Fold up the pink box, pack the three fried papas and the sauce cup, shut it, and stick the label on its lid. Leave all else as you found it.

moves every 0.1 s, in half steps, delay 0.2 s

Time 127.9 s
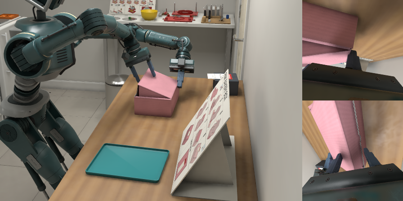C522 R502656692540591491411541519067e453580631 L538665692486571431598500480000e480621765

R494510502504500520500
R493516504503500521500
R491522502504498520500
R494524502504498520500
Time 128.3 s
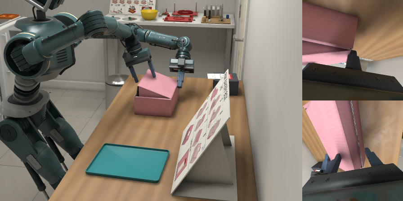C522 R501657692532594493408533519074e454582630 L538665692486571431598500480000e480621765

R496524501504500523500
R497522503503500519500
R499520501503500516500
R500516500502500511500
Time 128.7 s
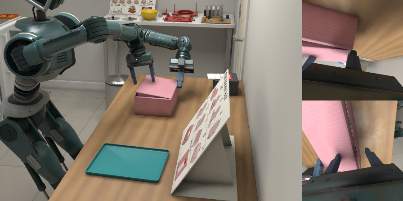C522 R499661692517598496404518519074e456588630 L538665692486571431598500480000e480621765

R500512500501500507500 L500498503
R500508500 L505480517
L508460533
R501498499 L502448541
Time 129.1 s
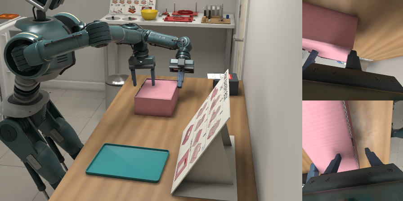C522 R499664692509600498402510520074e458591630 L538665692486571431598500480000e480621765

R501482499 L492450539
R500454500 L490458531
R499434501 L490470522
R500450500 L495484512
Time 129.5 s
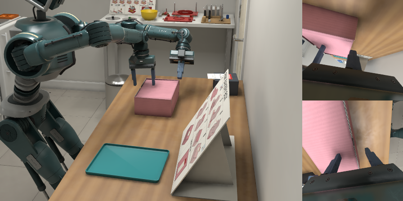C522 R499661692509600498402509520074e457589630 L538654701486571431598499480000e478616773

R501480499 L498494504
R503496500 L500498500
hold
hold
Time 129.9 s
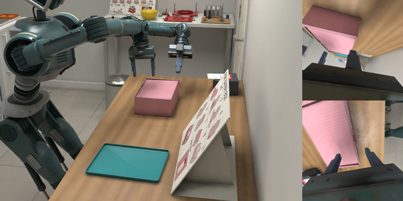C522 R499653692509600498402509520074e456587630 L537651703486571431598499480000e478615775

hold
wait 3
R499502501
hold
hold
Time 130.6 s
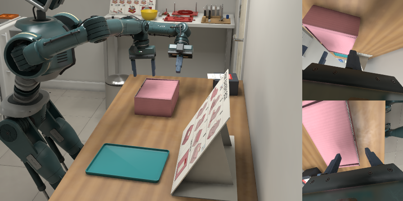C522 R499652692509600498402509520074e456587630 L537650703486571431598500480000e478615775

hold
R507496483507500499460 L477488504501498489530
R513494467516500499460 L451474509501496477500e469472586
R515492457521498500460e486510433 L436464512502494472500
R517492453523498498460 L429460510500494470500
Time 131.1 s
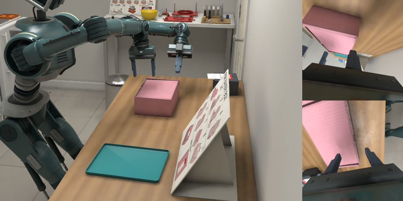C522 R500653691509600500402509520070e456587628 L535650703489571431598497480000e477614779

R520492450523498498468 L437462511500494467500
R518492451524498500500 L450468513500494467500
R520490450526500499500 L475476517500494467500
R520492450523500498500 L500486518500494467500
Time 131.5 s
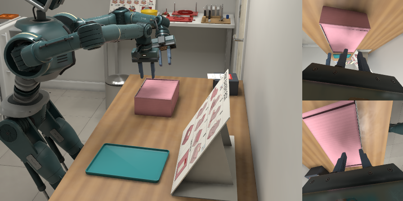C522 R503651681510598517402506520034e452590613 L521642706510573432595474485030e466607799

R520492450523498498500 L527496521500494467500
R520490450524498500500 L548504524500494467500
R520490450524498500500 L568512525502494466500
R517492453523498498500 L581516527502492466500
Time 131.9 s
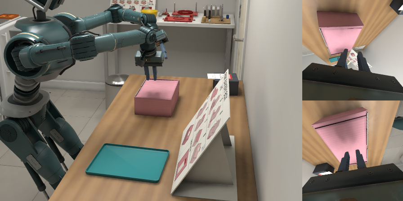C522 R508649670510593534402503520020e447596600 L520638710531568434586450490030e460605807

R515492460518500500500 L585518529500492467500
R512494471513500499500 L585518529500492467500
R508496485507500499500 L585516529502492466500
R503498495504500499500 L583516528502494466500
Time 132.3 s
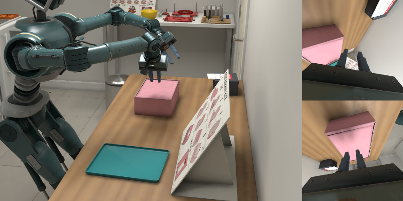C522 R511647659510586550402501519020e443603592 L537641716551558437571430494030e460609807

R500500497 L582516529502494466500e515520484
L579514529500492467500e517520483
R500500500 L565510522500494473500e515520481
L550508517501496480500e512516484
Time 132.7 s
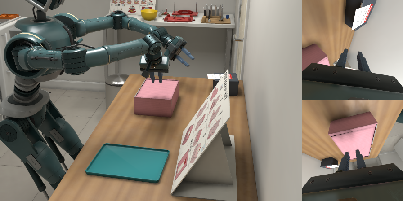C522 R512646657511584553402501519020e442604590 L555645722567544441552415495030e463613804

L531506510499496487500e510510491
L515500505e503506495
hold
hold
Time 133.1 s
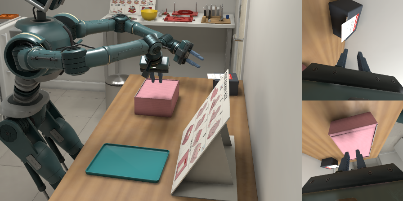C522 R512647657511584553402501519020e442605590 L566647726576533443538408497030e465617801

L501502499501500499500
hold
L500500500
hold
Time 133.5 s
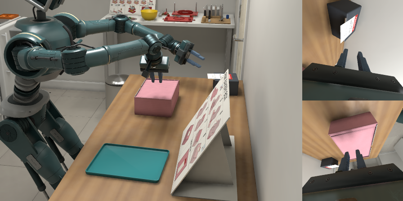C522 R512646657511584553402501519020e442604590 L567647726576532444537407497030e466617801

hold
L503532503499500493500
L510562505498500486500
L527570506498500486500
L542554502498500489500
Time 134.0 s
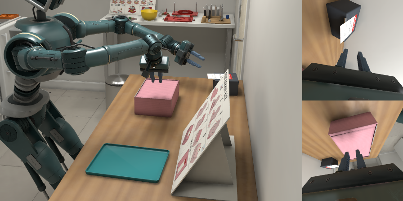C522 R512646657511584553402501519020e442604590 L567649727577530444535406497030e466620801

L543532500498498491500
L537516499500498494500
L521506500
L508498500
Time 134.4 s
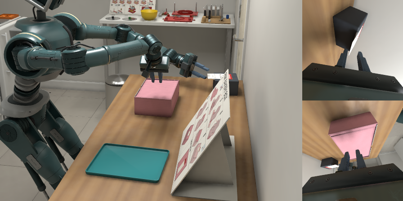C522 R512646657511584553402501519020e442604590 L575661727579523444526404498030e469629794

hold
L500500500500500500470
L500500500
hold
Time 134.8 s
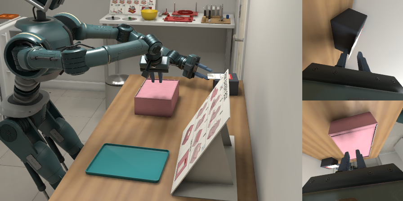C522 R512646657511584553402501519020e442604590 L577662727580522444525403498030e471627791

hold
hold
hold
L500500500500500503500
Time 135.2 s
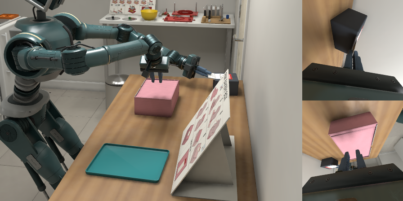C522 R512646657511584553402501519020e442604590 L577661727580522444525403498000e471627791

L501488499501500507500
L503472500501500510500
L506458500501500513500
L507454499502500514500
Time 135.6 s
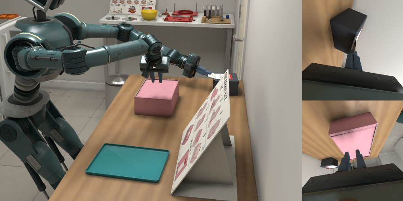C522 R512646657511584553402501519020e442604590 L578661727579524444527404498000e471624791

L510448502503500513500
L508452503502500511500
L510452505502498511500e501434462
L510454502502498511500e499448466
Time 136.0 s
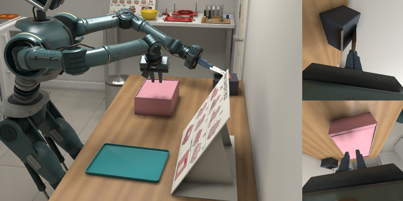C522 R512646657511584553402501519020e442604590 L579651727576532444536407497000e474605785

L507462499501500510500e497466476
L506474500501500507500e498484489
L501488501
hold
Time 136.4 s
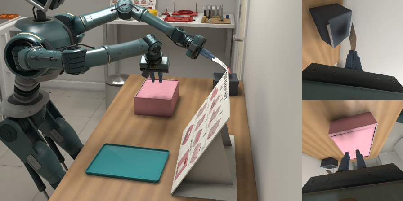C522 R512646657511584553402501519020e442604590 L581641727574538444543410496000e473593778

L500500500
hold
hold
hold
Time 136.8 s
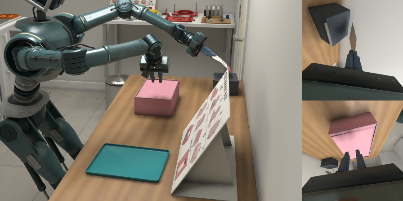C522 R512646657511584553402501519020e442604590 L581639727574539444545411496000e473592777

L464500492499500501500
L424498484
L405494480500502500500
L402494477500504500500
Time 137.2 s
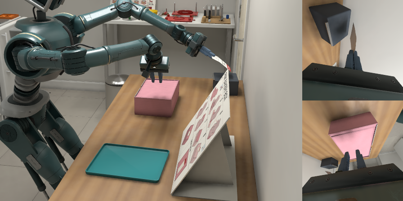C522 R512647657511584553402500519020e442604590 L578640726573539444545411497000e472591780

L399496474
L397496474500504500500e463532570
L397496474e466550567
L398496476501504501500e468542555
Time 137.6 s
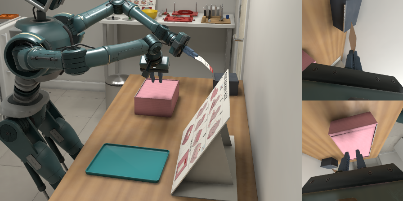C522 R512646657511584553402500519020e442604590 L554638721573539443545411496000e461593801

L399496477500504500500e471526539
L398496476499504501500
L398496476
L401498470500504503500
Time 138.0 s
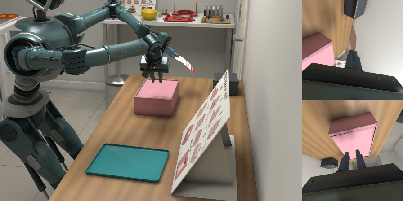C522 R512647657511584553402500519020e442605590 L531637716571539442544411495000e454600811

L421502450501504507500
L442506426502506509500e541480456
L464510406501508501500e561486433
R501502504 L482516401499508493500e567506422
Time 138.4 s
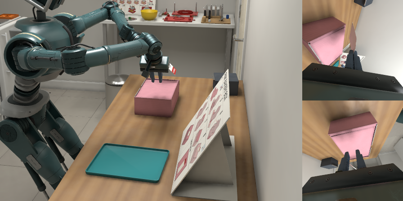C522 R512646657511584553402501519020e442604590 L514636709569541440547412494000e454601811

R508510527 L488534411498506494500e561524424
R516518548 L488550430497504497500e549538435
R514518546 L490548461e529536461
R509512535 L491538487500502500500e512542489
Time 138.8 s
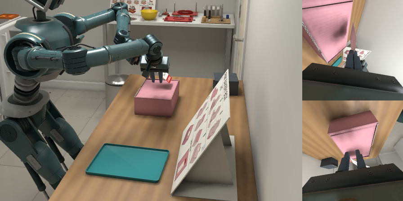C522 R513647659511584553402501519020e443605592 L509640688567540437545411491000e468601795

R507508526 L490532498500502500500e502564509
R507510526 L492530500e495600515
R507512526 L490530498e485632516
R508512527 L492528500497500500500e470648508
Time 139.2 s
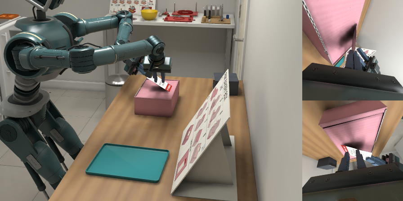C522 R516650668511584553402501519020e448605597 L507649683566539436544411491000e472612791

R509514532 L493524501e456648499
R509522535 L490522498e444650483
R509526535 L493522501e431644473
R508528530 L498516507e446594478
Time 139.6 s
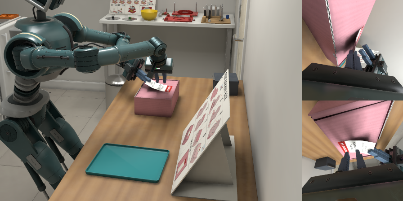C522 R517653674511584553402500519020e451606601 L505656683566539436545411491000e466642792

R504532523
R503528513 L500500500499498499500
R503518503
R500508500
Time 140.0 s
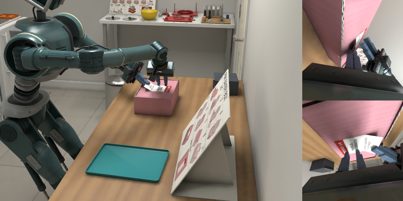C522 R519660681511584553402500519020e454609606 L504659684566540436545411491000e456662788

L500500500
hold
hold
L500496500500500500513
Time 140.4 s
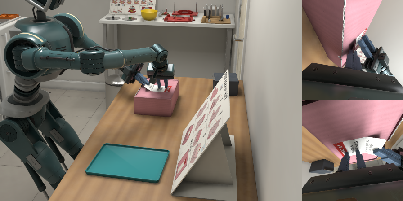C522 R519661681511584553402501519020e454610607 L504660684566539436544411491000e456663788

L500492500
L494490505
L487490512
L473484524
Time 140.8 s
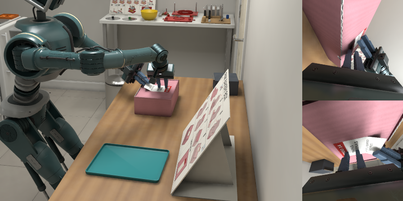C522 R519661681511584553402501519020e454610606 L504659684566539436544411491013e456662788

L465476533500500500537
R499496499 L467464535
R490486501 L473454530
R457480509e484474476 L480454520
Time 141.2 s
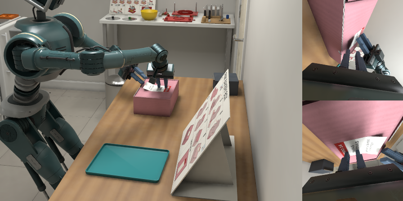C522 R519661681511584553402501519020e454610607 L499655689566539436544411491022e454661793

R427486514e475470463 L487464512
R441500509 L494480505
R476516503 L500494503
R496522501500500503500
